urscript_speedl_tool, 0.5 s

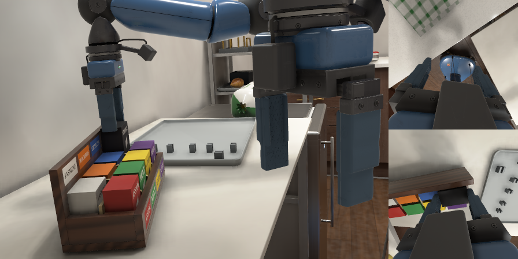R -175 149 766, 0 100 0, 2 0 100, 61. L 94 123 332, 0 100 0, -42 0 91, 94. Base. Camera 287, -2 23 97, 100 8 0

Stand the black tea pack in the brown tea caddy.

speedl(in_tool([-0.003, 0.001, 0.070, 0.00, 0.00, 0.00]), a=5) # right
rq_move(95) # right
speedl(in_tool([0.000, 0.000, 0.000, 0.00, 0.00, 0.00]), a=5) # left
rq_move(0) # left
set_base([0.000, 0.000, 0.000])
